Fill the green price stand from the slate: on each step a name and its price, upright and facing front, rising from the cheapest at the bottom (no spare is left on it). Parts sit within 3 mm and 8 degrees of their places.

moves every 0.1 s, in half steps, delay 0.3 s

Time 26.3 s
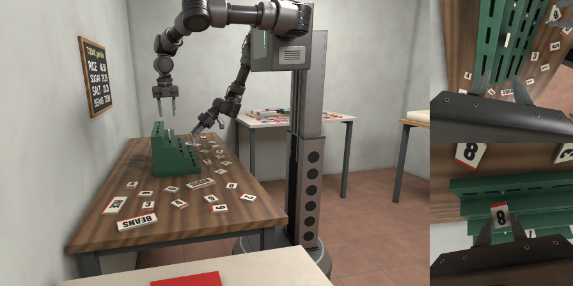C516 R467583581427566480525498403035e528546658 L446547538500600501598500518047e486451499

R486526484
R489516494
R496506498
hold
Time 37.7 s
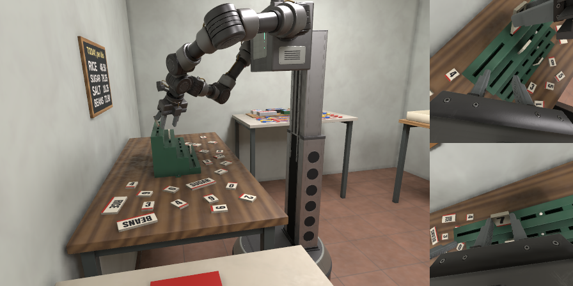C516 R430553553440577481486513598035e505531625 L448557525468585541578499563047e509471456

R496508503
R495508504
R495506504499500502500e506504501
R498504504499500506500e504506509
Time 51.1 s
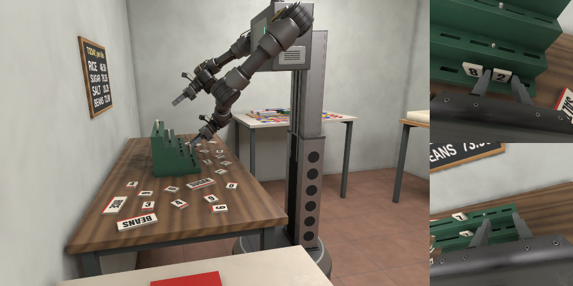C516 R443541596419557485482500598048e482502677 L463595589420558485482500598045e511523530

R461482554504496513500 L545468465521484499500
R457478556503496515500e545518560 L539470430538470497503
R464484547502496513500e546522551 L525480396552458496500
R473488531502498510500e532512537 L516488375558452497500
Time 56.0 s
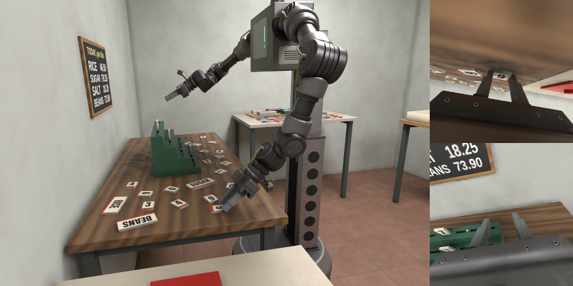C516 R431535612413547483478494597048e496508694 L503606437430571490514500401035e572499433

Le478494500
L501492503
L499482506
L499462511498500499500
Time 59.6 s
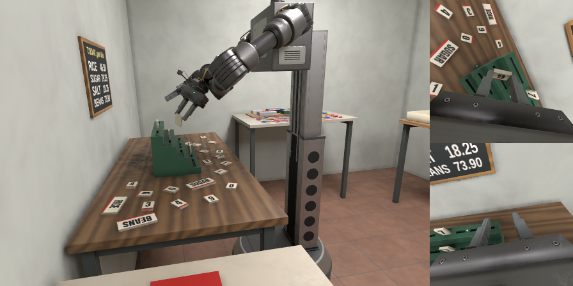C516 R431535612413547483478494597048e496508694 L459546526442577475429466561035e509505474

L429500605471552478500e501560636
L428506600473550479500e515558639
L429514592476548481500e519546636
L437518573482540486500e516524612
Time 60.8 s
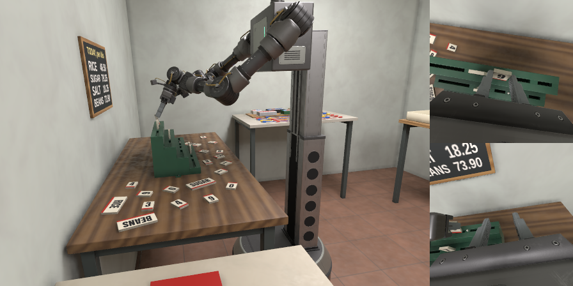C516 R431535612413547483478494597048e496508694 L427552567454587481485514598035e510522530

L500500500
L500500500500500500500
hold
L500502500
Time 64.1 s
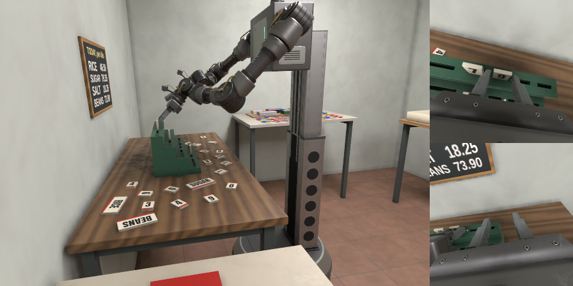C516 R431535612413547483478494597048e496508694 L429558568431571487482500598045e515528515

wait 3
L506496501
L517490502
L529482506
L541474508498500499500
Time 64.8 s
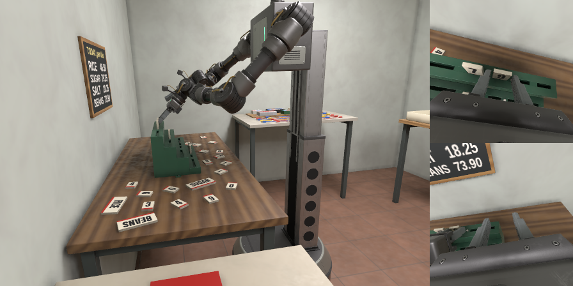C516 R431535612413547483478494597048e496508694 L429558568431571487482500598045e515528515

L553458510
L560444511500500500503
L558436510500500500500
L550438508
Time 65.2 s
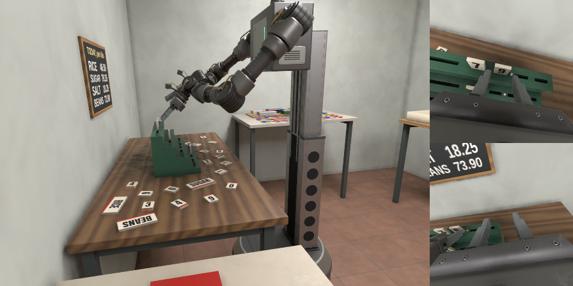C516 R431535612413547483478494597048e496508694 L435554569431571487482500598045e512525511

L539448507
L530458507
L520470506e483478502
L512482504
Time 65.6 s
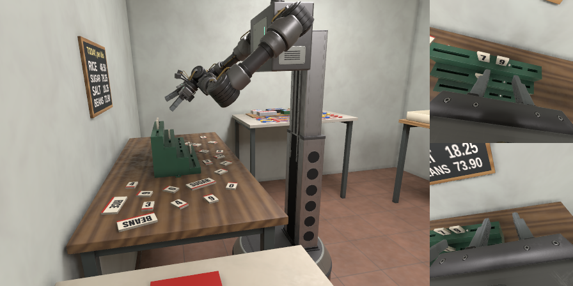C516 R431535612413547483478494597048e496508694 L446541571430571487482500598048e506518507

L504490502
hold
hold
hold
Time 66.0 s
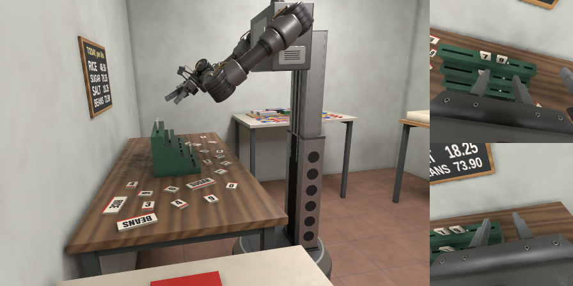C516 R431535612413547483478494597048e496508694 L450536572431571487482500598048e504515507

L501500498
L496502491501498503500
L486502475500498504500
L476502456501496507500
L467502438503494511500e515504445
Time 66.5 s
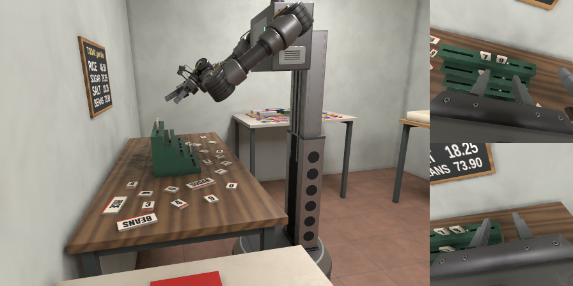C516 R431535612413547483478494597048e496508694 L450536571431571487482500598048e504515506

L460502421503492515500e523504431
L458502404502494517500e528500416
L457500387501494519500e534494405
L460498378503494520500e541488395
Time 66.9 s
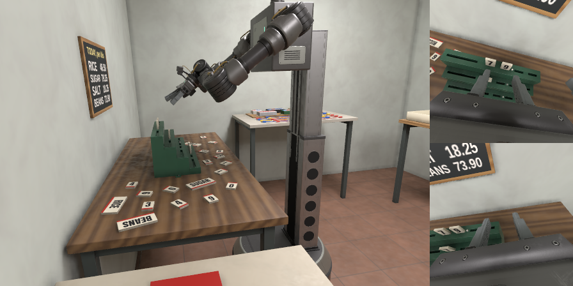C516 R431535612413547483478494597048e496508694 L444536562427567486479498598048e507515496

L466496367503496520500e551482389
L474492360504498518500e559476387
L486490355503500515500e568470387
L496488351503502515500e578460385
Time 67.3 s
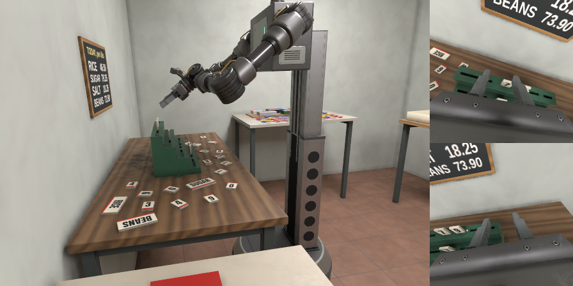C516 R431535612413547483478494597048e496508694 L436536538419557483475493597048e515513475

L509488353503504511500e584452391
L521486360503506506500e589446400
L533484368504506502500e590440409
L543484374503506499500e592434419
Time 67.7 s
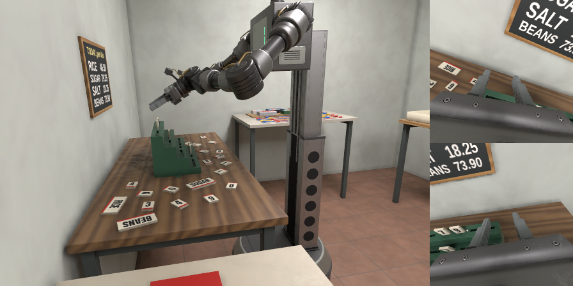C516 R431535612413547483478494597048e496508694 L433534509413548485476488596048e530505452

L551484385505504496500e590432432
L555486395504504493500e586436443
L557486408505504491500
L557488421504502488500
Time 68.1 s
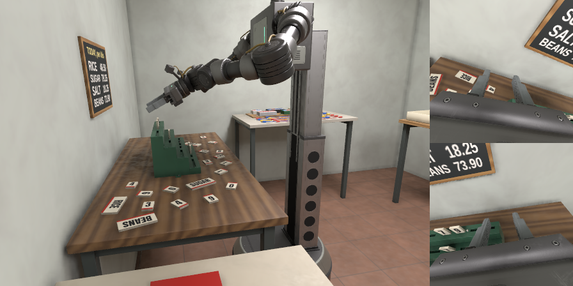C516 R431535612413547483478494597048e496508694 L440531482412547490481485597048e549492435

L553486433504500488500
L547488445504500488500
L540490458503500490500
L528494472
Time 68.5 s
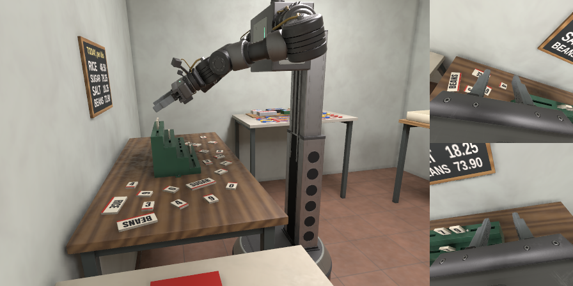C516 R431535612413547483478494597048e496508694 L452528463416553493481483597048e564480427

L516496483502500496500
L505500494
hold
hold
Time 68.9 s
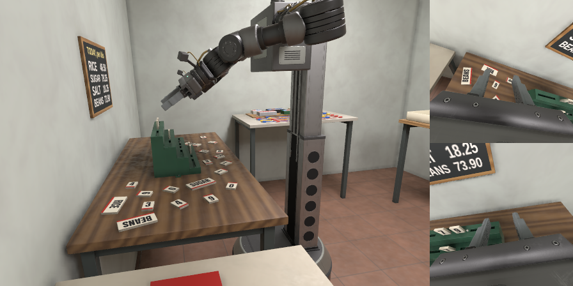C516 R431535612413547483478494597048e496508694 L459527455418558494480483597048e570473425

hold
hold
L504506500498500499500
L511518501496504495500
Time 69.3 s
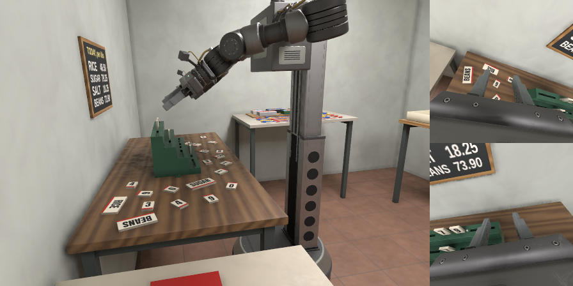C516 R431535612413547483478494597048e496508694 L460527455419558494480482596048e570473425

L520536501487510486500
L530550500478518477500
L536566501469530468500
L542578502464540461500
L546588502463548454500
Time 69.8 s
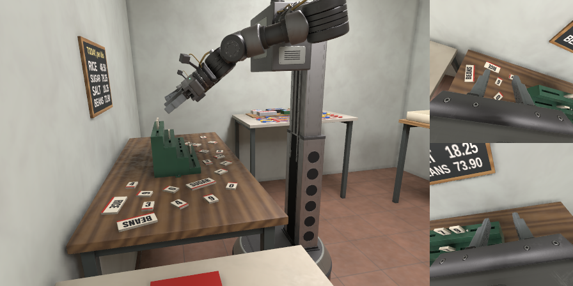C516 R431535612413547483478494597048e496508694 L462532455422563494484490598048e570474425

L554594501463554449500
L555598499468558449500
L555602499472562449500
L554606501479564450500
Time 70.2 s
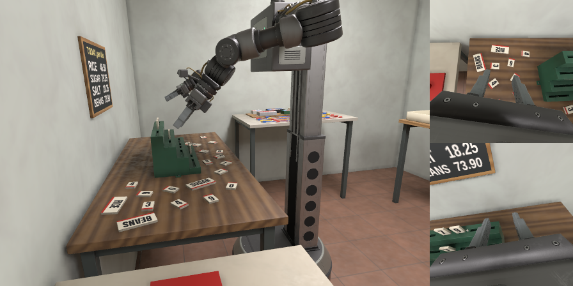C516 R431535612413547483478494597048e496508694 L471548455442581496515515598048e564477427

L553606503482564452500
L551608502488558458500
L547608500493552462500
L540602501498542470500
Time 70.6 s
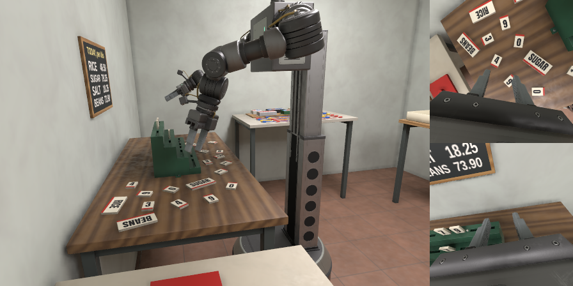C516 R431535612413547483478494597048e496508694 L483570455472596499561519577048e553485431

L529588501499530479500
L518572500499516488500
L512556499
L506540501
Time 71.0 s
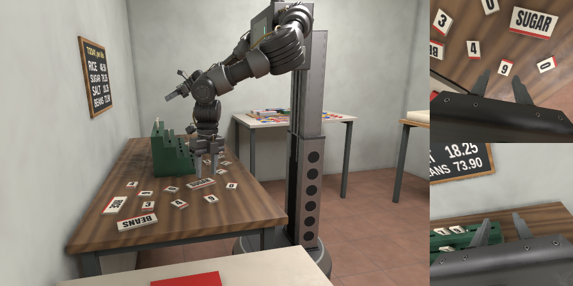C516 R431535612413547483478494597048e496508694 L491591455497600500586503550048e544494438

L500522500
L499510502
hold
hold
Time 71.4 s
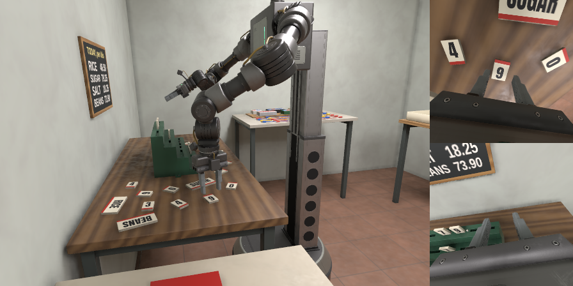C516 R431535612413547483478494597048e496508694 L493602455500600500589500546048e542499441

hold
L498510499
L496520498
L496524498
L496520498
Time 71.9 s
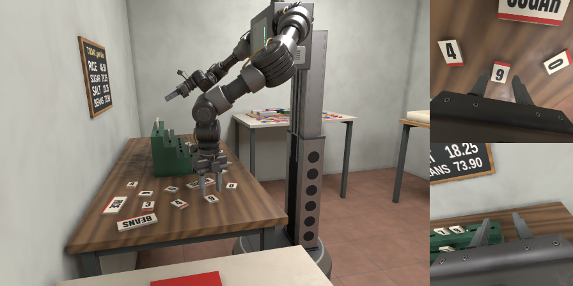C516 R431535612413547483478494597048e496508694 L493603455500600500588500547048e542500441

L499514502
L499508502500500500479
hold
hold
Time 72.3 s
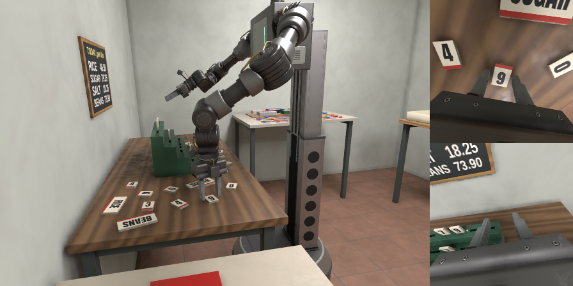C516 R431535612413547483478494597048e496508694 L493608455500600500588500547048e541502443

hold
hold
L503490499
L502478501
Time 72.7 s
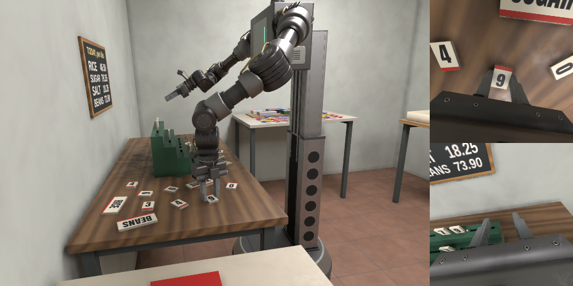C516 R431535612413547483478494597048e496508694 L492608455500600500588500547035e541502444

L500458504
L497442514502498501500
L490430540505488507500
L484428566510472512500
L479432588516454517500
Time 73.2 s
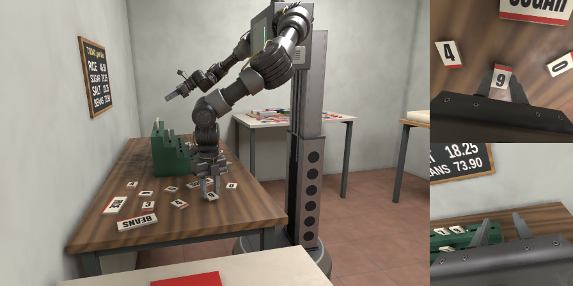C516 R431535612413547483478494597048e496508694 L493602456500600500588501547035e542498441

L474440602523442521500
L473448608529434522500
L472454610535430523500
L472458610541428521500
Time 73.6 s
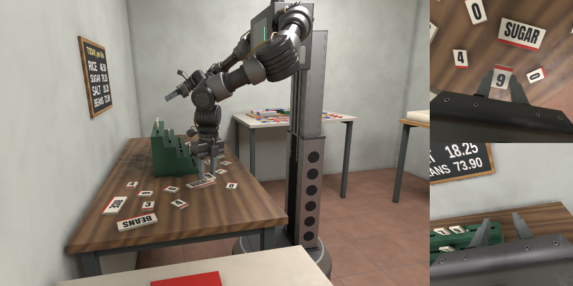C516 R431535612413547483478494597048e496508694 L489588470489599507575504566035e546495437

R500500500500500500482 L471460611544428519500
R503500499 L470462613551430515500
R505502498 L473464612554432513500
R518504491498494499500 L472464610560434511500
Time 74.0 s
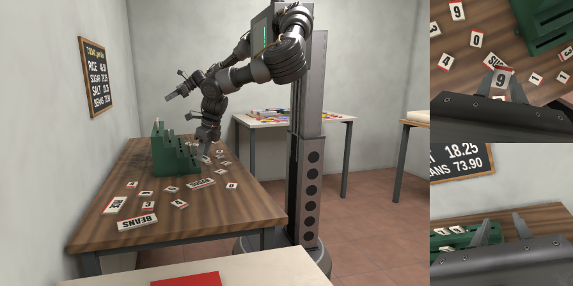C516 R431535612413547483478494597048e496508694 L483579492468592520534491594035e551500438

R533508484495488497500 L472464610562438510500
R546510477491480495500 L475466609564442507500e524566540
R556514471489472494500e536504539 L476468611568446504500
R574520458484458492500e533490549 L474468610571450503500
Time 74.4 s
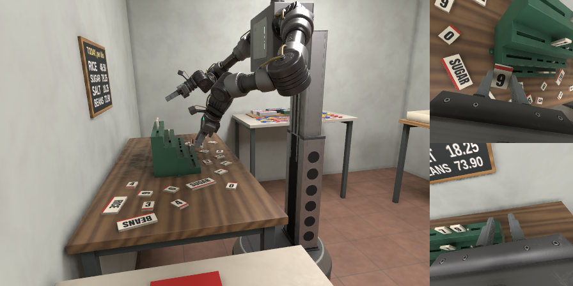C516 R433536610414547481476495597030e497508695 L478571515448578534491455589035e555510443

R595530444480446487500 L475470609573454502500
R606534436478440486500 L475470609575460499500
R605532433477440488500 L476472607573466498500
R592532433479446489500 L477474601567472497500
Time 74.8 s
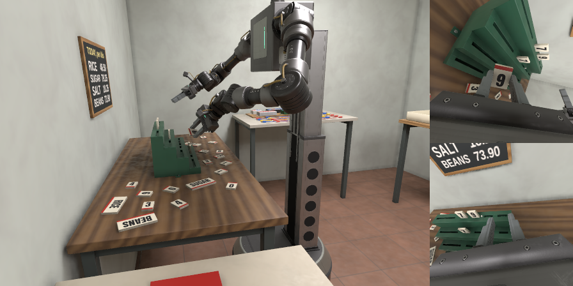C516 R446539603423548457454505589030e503507703 L472564538431558544465420549035e560527456

R575530435482456491500 L481478587557478498500
R550530438488468494500 L484482573544486498500
R528526447492480498500 L488488557530492500500
R509520462 L493492539516496499500
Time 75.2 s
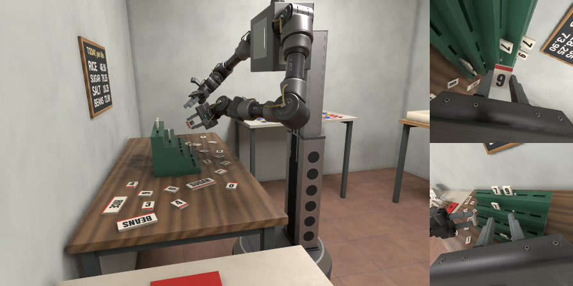C516 R466546590450544426425521563030e505508705 L468558559421535551457410496035e565542476

R500512478 L496496525
R498504490 L498498512
hold
hold
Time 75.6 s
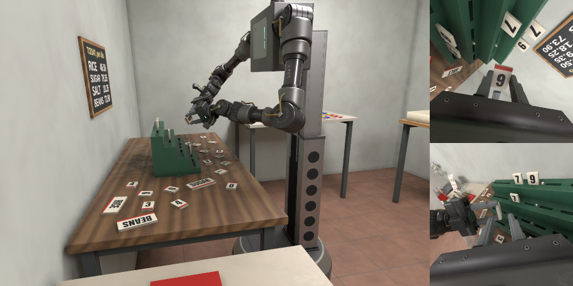C516 R471551580460541418419526552030e504512700 L465556569419526552457413477035e565546486

hold
R496504491
R490510484499500497500
R486512475
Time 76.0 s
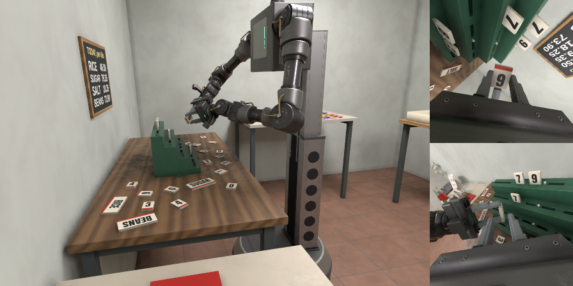C516 R470551579460541418419525552030e504512700 L465556570419526552457413477035e565546486

R485514472
R489512474
R491510482500498500470
R496504491 L502498501
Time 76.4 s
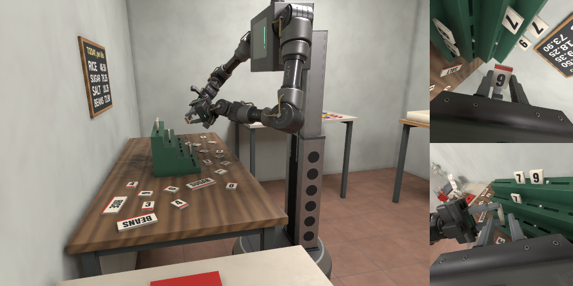C516 R468553575461541418419527552030e502514695 L465556570419526552457413477035e565546486

hold
hold
L500500500
hold
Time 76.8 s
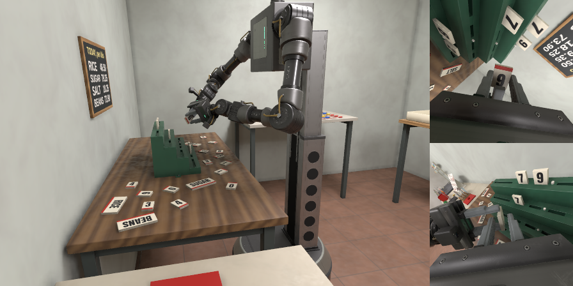C516 R467555572461541417418527551013e501515693 L465556570419526552457413477035e565546486

L500500500500500500511
hold
hold
hold
L501500498
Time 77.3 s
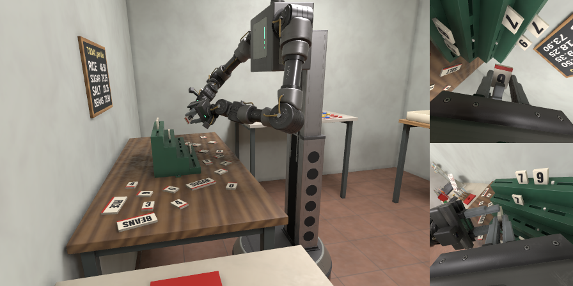C516 R467555572461541417419527551007e501515693 L465556570419526552457413477039e565546486

L508498493
R500500500 L518494487
R494502503e496494500 L536488478
R486506506504500502500e491490500 L552482469
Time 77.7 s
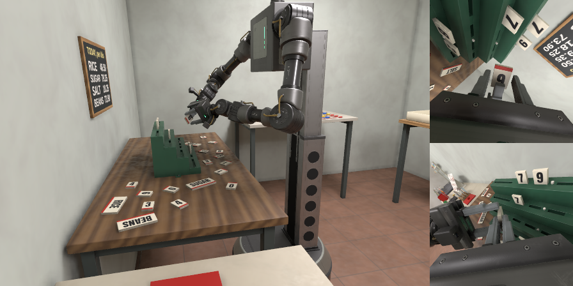C516 R467555572461541417419527551007e501515693 L466556570419526552457413477046e565546486

R478514507516496508500e480482494 L566480460
R477520506529492513500e467474485 L572478454
R476524503543488518500e451462472 L562480458
R479526501553482519500 L551484468
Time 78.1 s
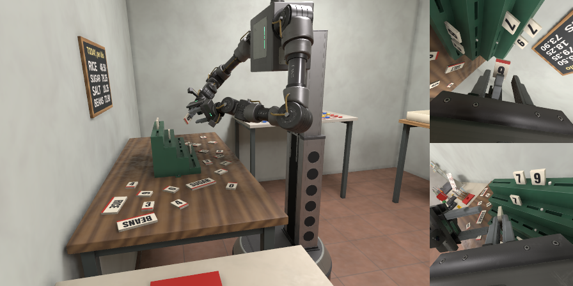C516 R464556574461544419417523552007e499513692 L476552564419527552457413477046e574544479

R480528499558478519500 L534488477
R484528501559474517500 L521492486
R487526500558472514500
R488524498555470511500 L503498499
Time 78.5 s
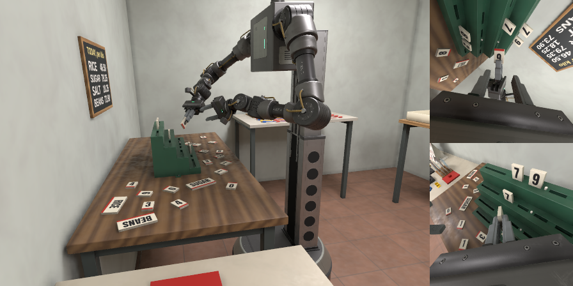C516 R460561574463564433411495544007e488505684 L487549556419526552457413477046e584540471

R488528496556468509500
R490530497557466507500
R490530497553466503500
R490530497547468500500
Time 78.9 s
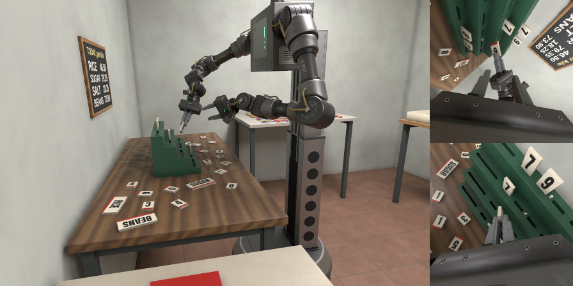C516 R457567573468583455405473517007e476494667 L488549556419526552457413477046e585539470

R490532497535476498500
R492528498522484498500
R496524500510492498500
R496516498
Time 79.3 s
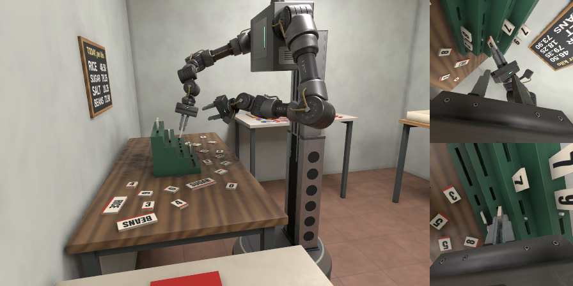C516 R455573573474594478405471487007e471487646 L488549556419526552457413477046e585539470

R498510499
L500500500
hold
hold
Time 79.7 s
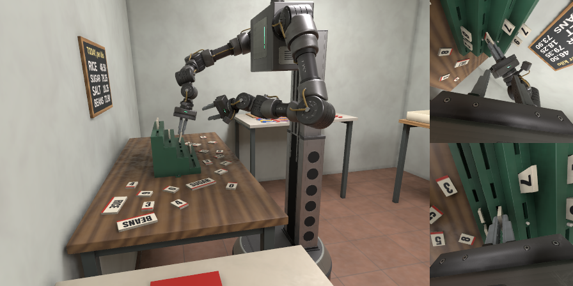C516 R454577572476595481405473483007e472488643 L488549556419526552457413477046e585539470

R501500498
R504502497
R505506496
R504508497
R500510500
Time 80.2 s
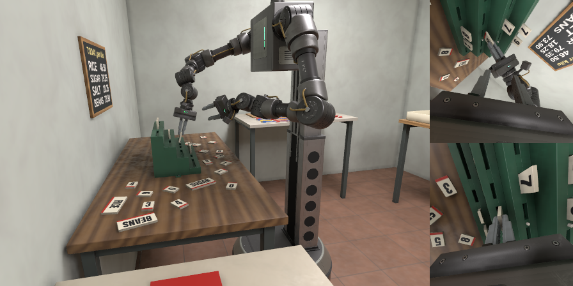C516 R454577572476595481405473483007e472488643 L488549556419526552457413477046e585539470

R501510503
R503508506
R503504508501500498500
R501506507501500494500
